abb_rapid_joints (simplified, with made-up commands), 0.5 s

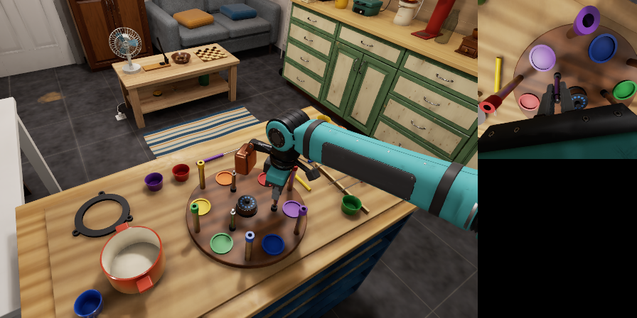R joints -9 -6 107 0 79 -21, 591 80 102, 0 0 -100, -50 87 0, 11. Camera 223 486 726, 59 -43 -68, -57 -82 3
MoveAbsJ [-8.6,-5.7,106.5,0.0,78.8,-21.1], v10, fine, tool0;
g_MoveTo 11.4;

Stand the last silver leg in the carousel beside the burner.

MoveAbsJ [-8.7,-5.5,107.8,0.0,77.4,-21.1], v30, fine, tool0;
g_MoveTo 0.4;
